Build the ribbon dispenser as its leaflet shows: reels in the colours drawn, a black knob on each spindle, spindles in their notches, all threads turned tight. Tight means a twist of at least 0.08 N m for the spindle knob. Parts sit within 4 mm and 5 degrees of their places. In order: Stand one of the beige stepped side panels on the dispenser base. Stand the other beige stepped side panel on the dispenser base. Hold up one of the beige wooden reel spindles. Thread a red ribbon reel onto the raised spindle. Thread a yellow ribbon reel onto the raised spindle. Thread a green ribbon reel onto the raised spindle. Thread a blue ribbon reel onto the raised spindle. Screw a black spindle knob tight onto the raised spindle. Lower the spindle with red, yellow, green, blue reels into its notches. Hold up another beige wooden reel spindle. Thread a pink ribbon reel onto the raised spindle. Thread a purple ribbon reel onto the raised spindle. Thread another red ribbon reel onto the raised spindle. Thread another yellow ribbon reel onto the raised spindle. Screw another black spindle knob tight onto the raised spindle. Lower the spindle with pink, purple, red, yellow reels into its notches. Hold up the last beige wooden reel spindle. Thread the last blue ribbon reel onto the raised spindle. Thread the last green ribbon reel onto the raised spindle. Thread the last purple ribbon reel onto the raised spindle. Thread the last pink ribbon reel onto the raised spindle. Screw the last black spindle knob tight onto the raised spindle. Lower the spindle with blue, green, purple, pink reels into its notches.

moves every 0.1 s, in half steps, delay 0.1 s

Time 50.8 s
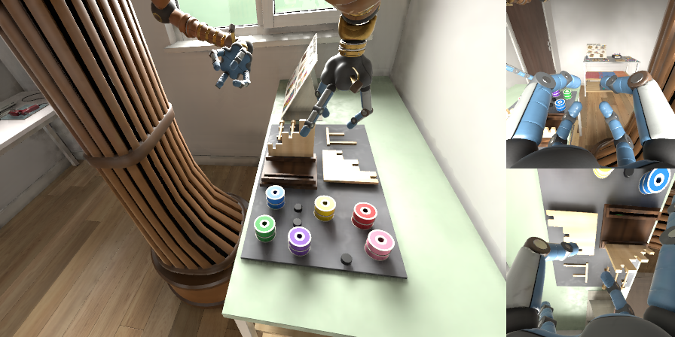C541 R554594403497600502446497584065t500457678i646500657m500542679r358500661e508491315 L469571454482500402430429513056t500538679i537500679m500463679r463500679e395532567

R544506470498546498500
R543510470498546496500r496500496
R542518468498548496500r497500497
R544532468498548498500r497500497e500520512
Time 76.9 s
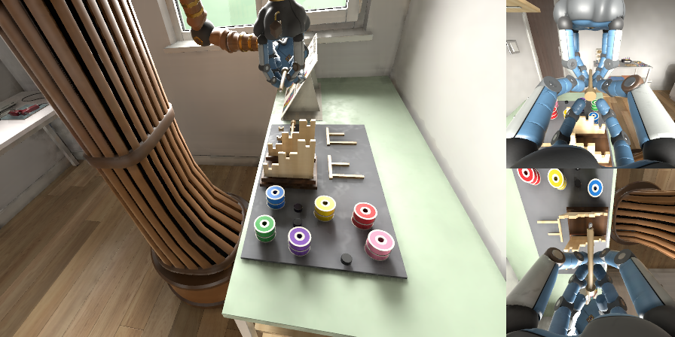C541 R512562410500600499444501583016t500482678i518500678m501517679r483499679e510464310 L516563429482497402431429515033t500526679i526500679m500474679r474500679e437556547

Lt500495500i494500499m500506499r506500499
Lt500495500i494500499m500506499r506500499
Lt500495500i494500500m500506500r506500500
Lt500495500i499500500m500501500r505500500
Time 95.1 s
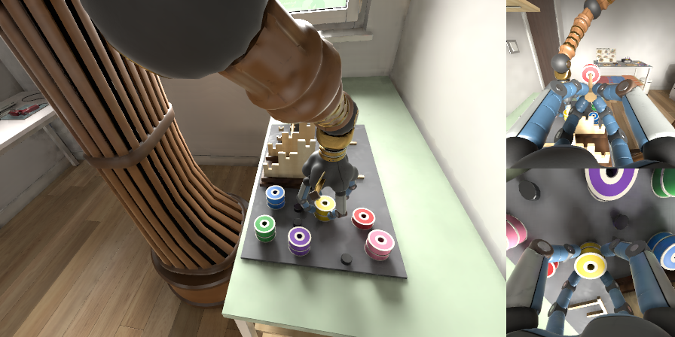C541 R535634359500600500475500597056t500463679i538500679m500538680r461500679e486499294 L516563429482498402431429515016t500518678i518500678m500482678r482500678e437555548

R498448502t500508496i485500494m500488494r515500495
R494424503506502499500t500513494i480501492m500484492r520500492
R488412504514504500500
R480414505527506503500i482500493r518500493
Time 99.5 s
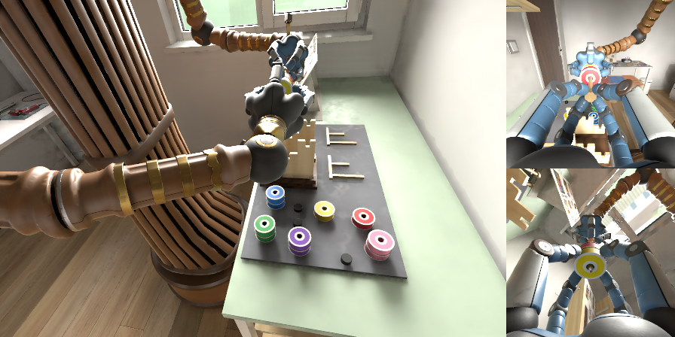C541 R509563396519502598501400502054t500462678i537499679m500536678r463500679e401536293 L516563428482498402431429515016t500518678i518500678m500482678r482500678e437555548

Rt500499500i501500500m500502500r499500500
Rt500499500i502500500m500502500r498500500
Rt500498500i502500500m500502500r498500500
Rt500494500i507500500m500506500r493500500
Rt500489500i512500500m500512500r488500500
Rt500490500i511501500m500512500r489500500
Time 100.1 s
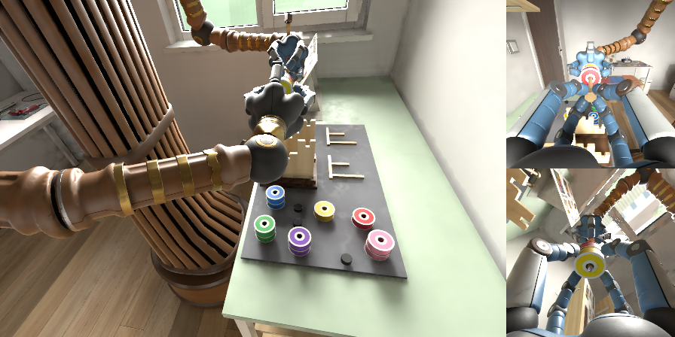C541 R509563396519502598501400502064t500457679i542499679m500541678r458500679e401536293 L516563428482498402431429515016t500518678i518500678m500482678r482500678e437555548

Ri508501500
hold
hold
R497498496r499500500
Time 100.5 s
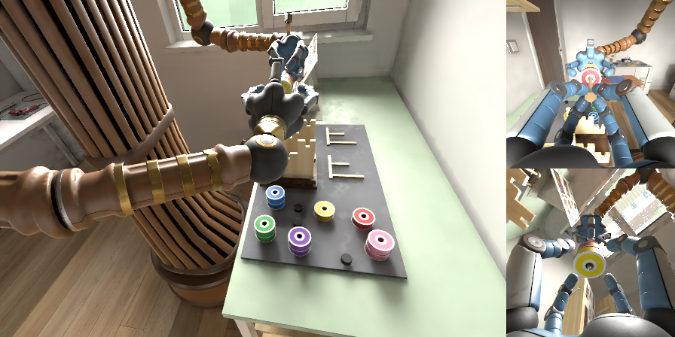C541 R509563396519502598501400502083t500449679i552500679m500551678r449500679e401536293 L516563428482498402431429514016t500518678i518500678m500482678r482500678e437555548

R493498475
R487500449e482484488
R482506428492498499500e484468474
R481516420482496498500e491454461
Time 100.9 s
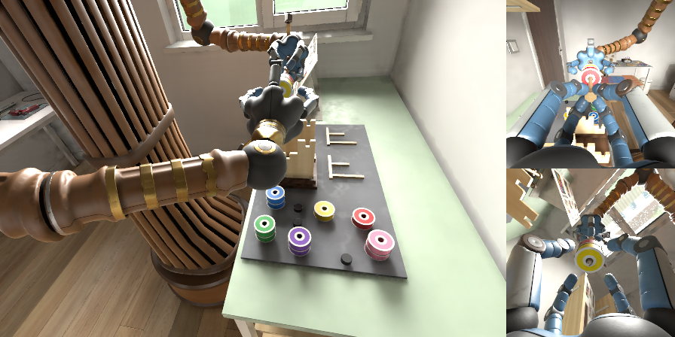C541 R508563388519503598501400503083t500449679i552500679m500551678r448500679e398532290 L516563429482498402431429515016t500518678i518500678m500482678r482500678e437555548

R481528434469492498500e507440449
R482538456458490499500e523428441
R485544466451490498500e532418439
R485544466449488499500
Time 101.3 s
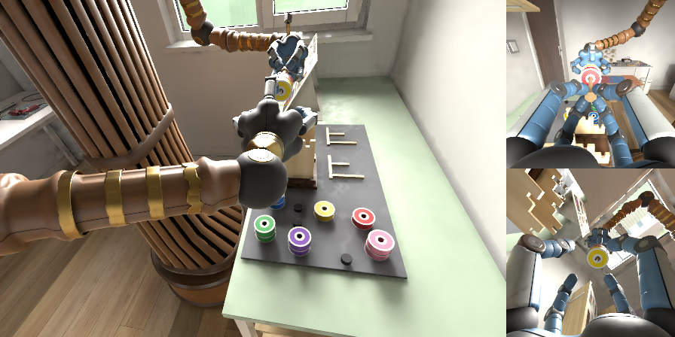C541 R504572374513528595499404529083t500449679i552500679m500551678r448500679e400517278 L515563428482498402431429514016t500518678i518500678m500482678r482500678e437556548

R483544466449488499500
R481544466451490498500
R481544466451490498500e559408456
R484544468449490499500e573404460
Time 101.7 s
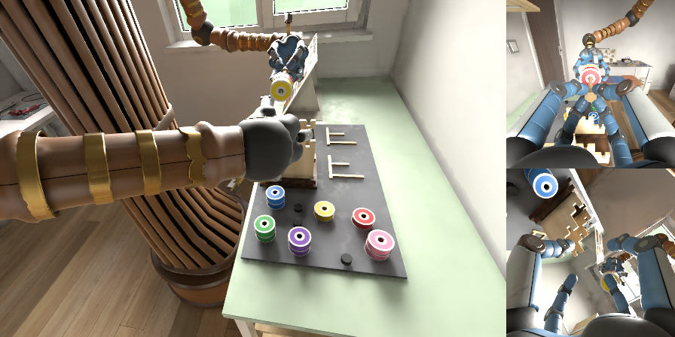C541 R500583365506561579494421561083t500449679i552500679m500551678r448500679e411498267 L516563428482498402431429515016t500518678i518500678m500482678r482500678e437556548

R484544468449490499500
R482544468449488499500
R482544470449488499500
R482544470451490498500
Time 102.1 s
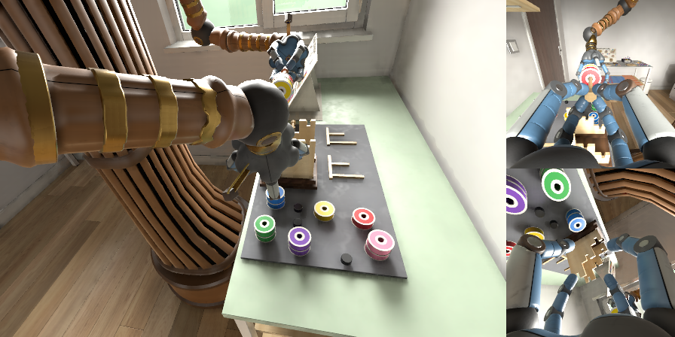C541 R497595357501586552487449585083t500449679i552500679m500551678r448500679e428481263 L516563428482498402431429514016t500518678i518500678m500482678r482500678e437556548

R482546468451490498500
R482550468449490499500
R484562470449490499500
R486572474453490498500
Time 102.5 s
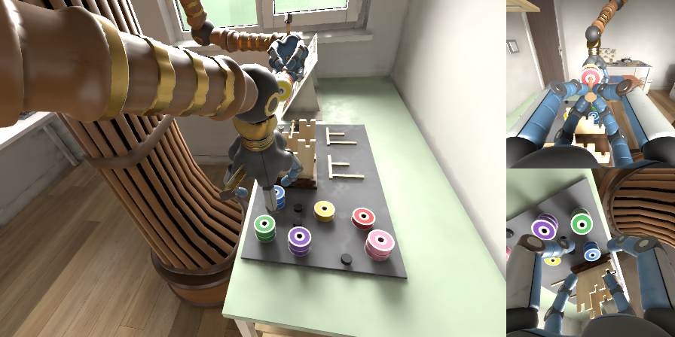C541 R493606348500598518479482596083t500449679i552500679m500551678r448500679e442483266 L515563428482498402431429514016t500518678i518500678m500482678r482500678e437556548

R490574483470494500500
R491566495486498500500
R494540499
R496512501
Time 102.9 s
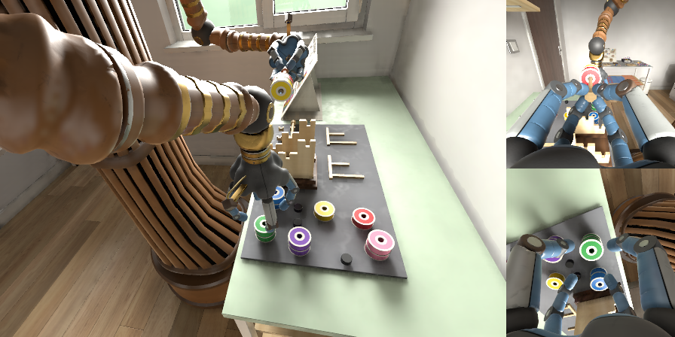C541 R492621345500600500475500597083t500449679i552500679m500551678r448500679e448493270 L516563428482498402431429514016t500518678i518500678m500482678r482500678e437556548

hold
hold
R499522504t500503500i497500500m500498500r503500500 Lr521498487
R499542504t500505500i494500500m500496500r506500500
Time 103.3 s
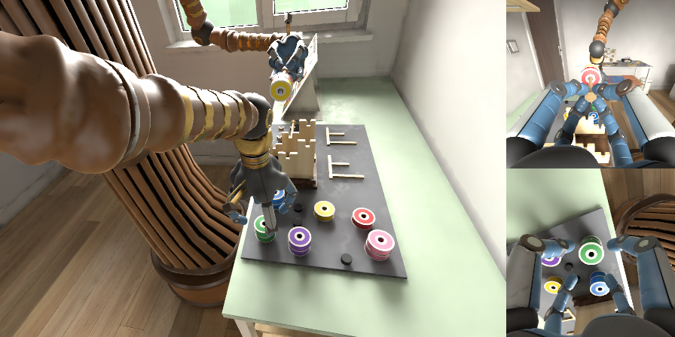C541 R492622344500600500475501597083t500449679i552500679m500551678r448500679e448495271 L515563428482498402431429514016t500518678i518500678m500482678r482500678e437556548

R497546504
R499538504t500505500i494500500m500496500r506500500
R498530502t500505500i494500500m500496500r506500500
R498522500t500505500i494500500m500496500r506500500
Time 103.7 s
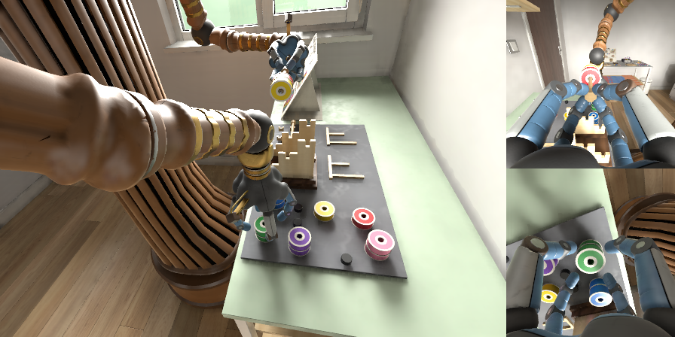C541 R492632345500600500475500597073t500455679i545500679m500547678r455500679e449501273 L516563428482498402431429514016t500518678i518500678m500482678r482500678e437556548

Rt500505501i494500500m500496501r506500500
R498502502t500505501i494500500m500496501r506500500
Rt500505500i494500500m500496500r506500500
Rt500507500i494500500m500494500r506500500
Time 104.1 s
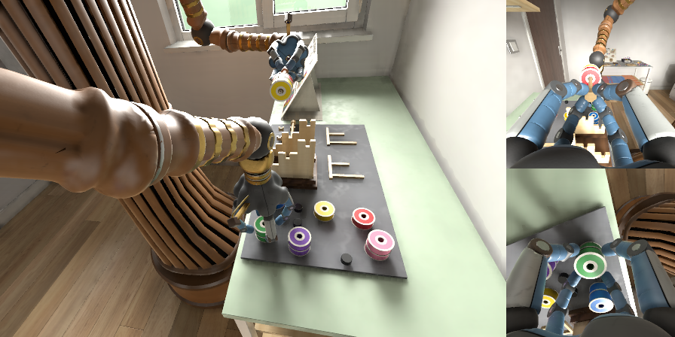C541 R492634345500600500475500597062t500461680i538500679m500542679r462500679e449502274 L515563428482498402431429514016t500518678i518500678m500482678r482500678e437556548

R498498500t500502500i499500500m500494500r501500500
Rt500501499m500495500
Rm500498500
R498494500t500508497i490499496m500494497r510500496
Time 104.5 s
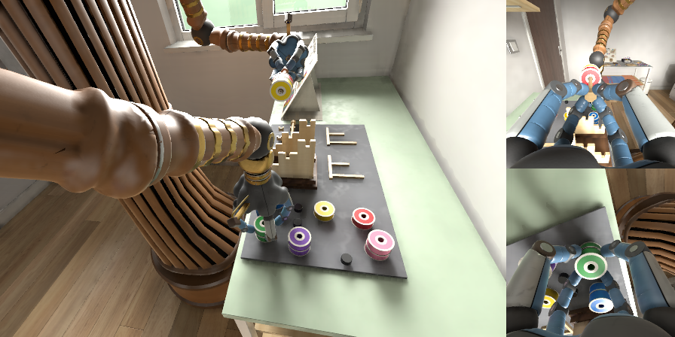C541 R492634345500600500475500597055t500463679i537501680m500538679r463500680e448502274 L516563428482498402431429514016t500518678i518500678m500482678r482500678e437556548

R498472500t500513496i483500494m500487495r516500494
R500446502t500516494i479500491m500482492r521500491
R501424506506500501500
R501412510514502502500i480499491
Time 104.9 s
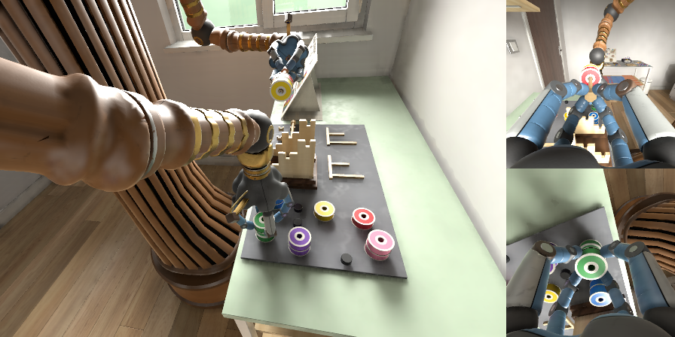C541 R492626345500600500475500597051t500466679i536501679m501537679r465501679e448495271 L516563428482498402431429515016t500518678i518500678m500482678r482500678e437556548

R506414515529506502500e462438471
R511424523541510503500e448442471
R514434526549510502500
R514440526549510502500
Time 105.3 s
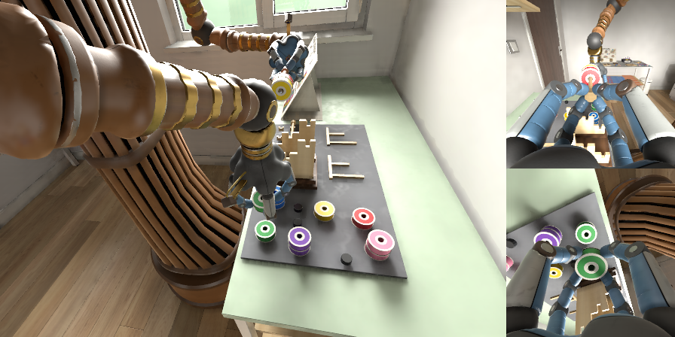C541 R493609350499597523481477595051t500466679i536501679m501537679r465501679e438482265 L515563428482498402431429515016t500518678i518500678m500482678r482500678e437555548

R516444526549510502500
R516446526549510502500
R516446528550512499500
R514448528551512501500
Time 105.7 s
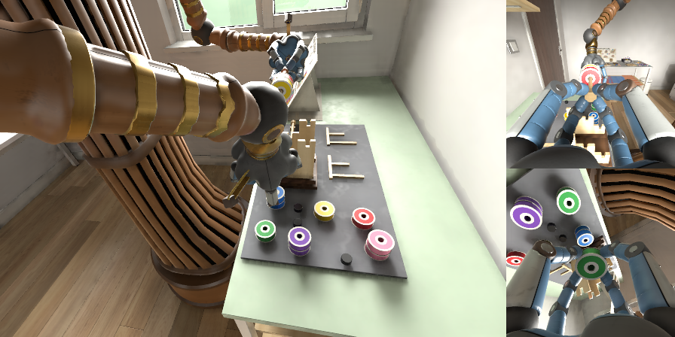C541 R497596357501583555488445583051t500466679i536501679m501537679r465501679e425483263 L516563428482498402431429514016t500518678i518500678m500482678r482500678e437555548

R514448528551510501500
R514446528551510501500t500513495m499482492r519498492
R514446530551512501500
R516448530548512500500e449586539
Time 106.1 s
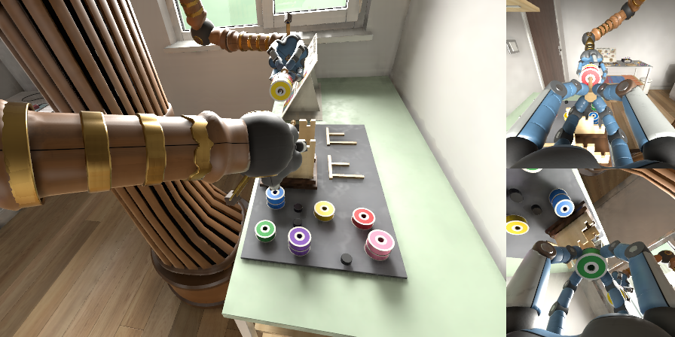C541 R500584363506558581495419558051t500466679i535501679m500537678r465501679e408501269 L515563428482498402431429514016t500518678i518500678m500482678r482500678e437555548

R514450532548510500500e461584543
R512448533551510501500e466584549
R515448534551510501500
R515452538547510502500
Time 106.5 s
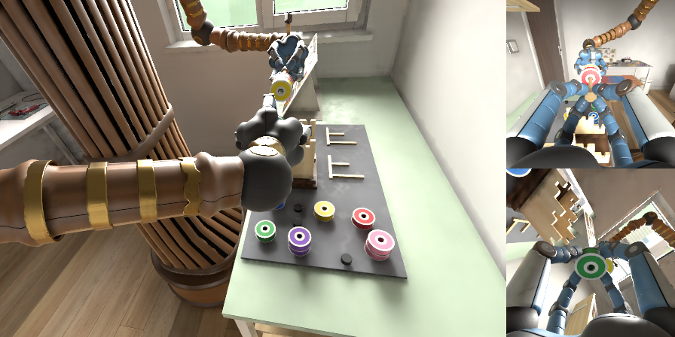C541 R503571370512526596499403526051t500466679i535501679m500536678r465500679e400517278 L516563428482498402431429514016t500518678i518500678m500482678r482500678e437555548

R514462549536508501500
R513474555526506501500e501552538
R509486553514504500500e509532523
R505494542e510518513
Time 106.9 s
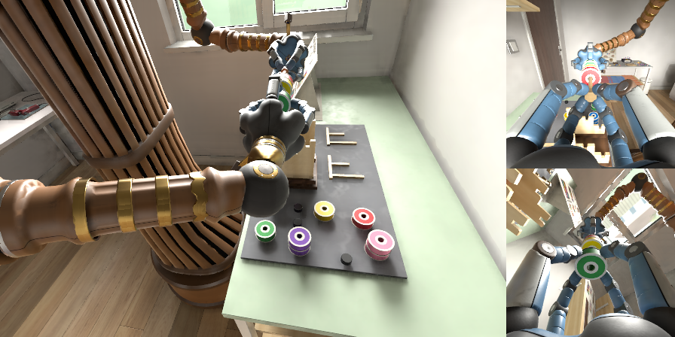C541 R507563381517502598501400502051t500466679i535501679m500536678r465500679e400529286 L515563428482498402431429514016t500518678i518500678m500482678r482500678e437556548

R501498524e507508505
hold
hold
hold
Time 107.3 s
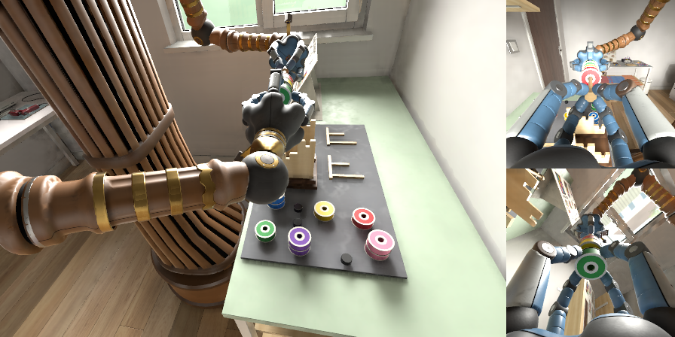C541 R508563385518501598501400501051t500466679i535501679m500536678r465500679e400529287 L516563428482498402431429515016t500518678i518500678m500482678r482500678e437556548

R499502506
R500504512502500500500
R500502516
R500500516
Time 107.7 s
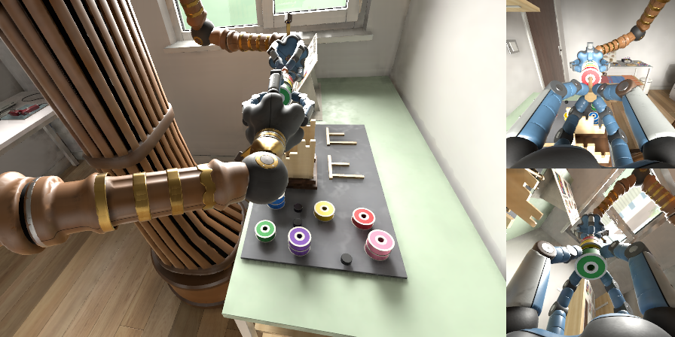C541 R508564386518500598501400500051t500466679i535501679m500536678r465500679e401531288 L515563428482498402431429514016t500518678i518500678m500482678r482500678e437556548

R500500518
R501500520
R501498522t500514494i481498492m501483493
R501498524e512504500
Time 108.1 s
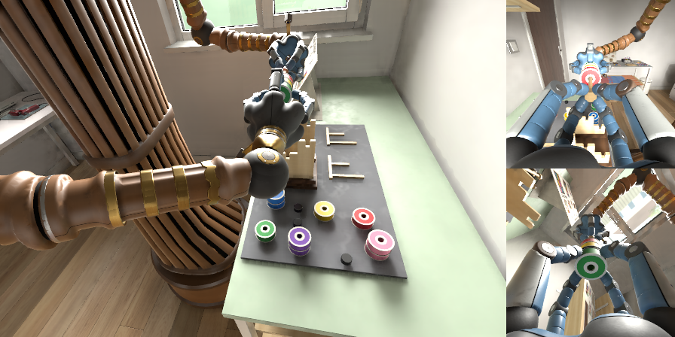C541 R508564390518500598500400500051t500466679i535501679m500536678r465500679e402532289 L515563428482498402431429514016t500518678i518500678m500482678r482500678e437556548

R504498528e514504500
R502498528e513506504
R500498518
hold
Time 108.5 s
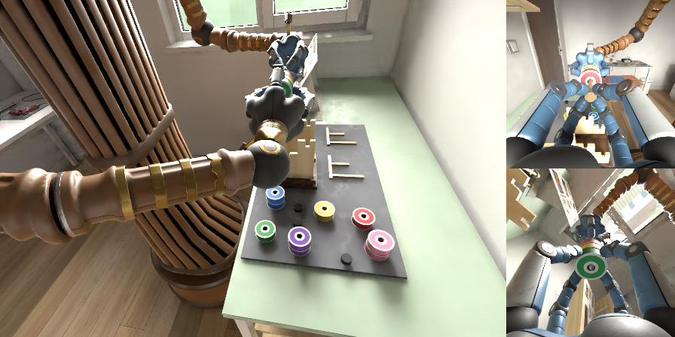C541 R509564395518500598501400500051t500466679i536500679m501536678r465500679e404533290 L516563428482498402431429514016t500518678i518500678m500482678r482500678e437555548

Lt501487493i475499484m502522487
hold
hold
hold
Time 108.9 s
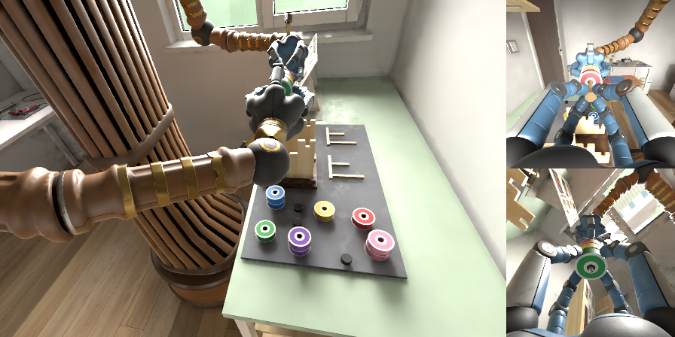C541 R509564396518500598501400500051t500466679i536500679m501536678r465500679e404533290 L515563428482498402431429515016t500518678i518500678m500482678r482500678e437556548

Rt500507497i490499496m500491497r510499496
Rt500499500i499500500m500499500r501500500
Ri501500500m500501500r499500500
Rt500499500i501500500m500502500r498500500
Rt500499500i502500500m500502500
Rt500498500i502500500m500503500r498500500
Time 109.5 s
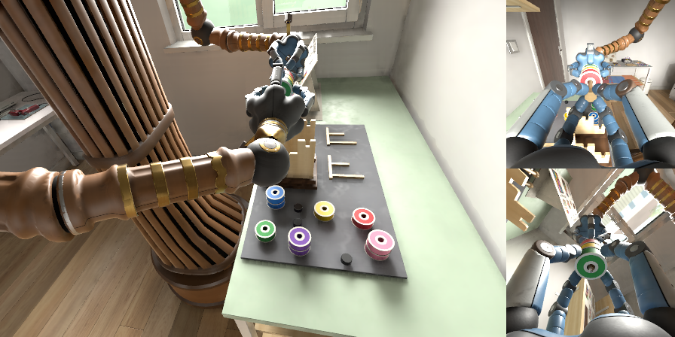C541 R509564395518500598501400500056t500463680i538500680m501539679r463500679e404533290 L516563428482498402431429515016t500518678i518500678m500482678r482500678e437556548

Rt500491499i508500499m500508500r492500500
Rt500487499i512500499m500513500r487500500
Rt500488499i512500499m499512500r488500499
Rt500493500i508500500m499507500
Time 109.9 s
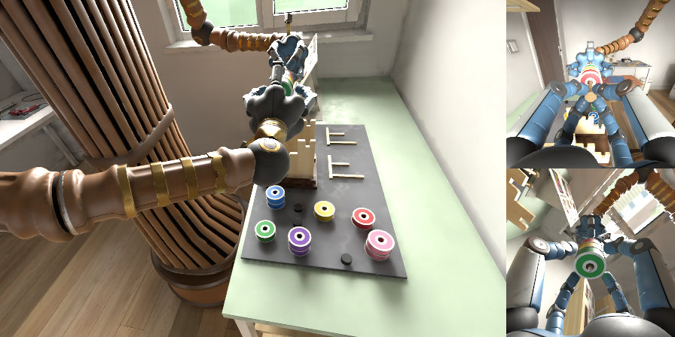C541 R510564395518500598501400500079t500451679i548500679m501550679r452500679e404533290 L516563428482498402431429514016t500518678i518500678m500482678r482500678e437556548

Rr496500500
hold
R494498489
R491500465
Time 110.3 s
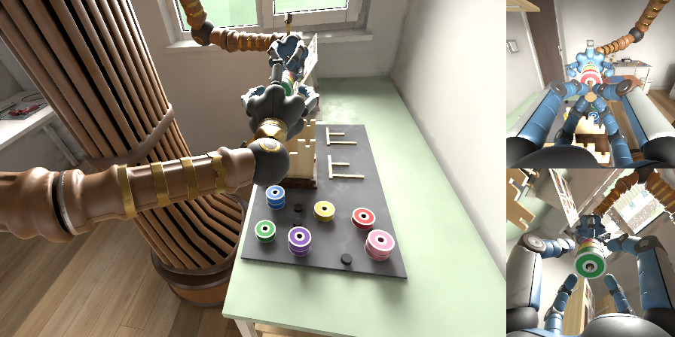C541 R509564395518500598501400500084t500448679i552500679m500552679r448500679e403533290 L516563428482498402431429514016t500518678i518500678m500482678r482500678e437555548

R489502443496498499500e486478484
R485508431490496499500e490466473
R486518441480494499500e503454463
R492530467467492496500e524442452
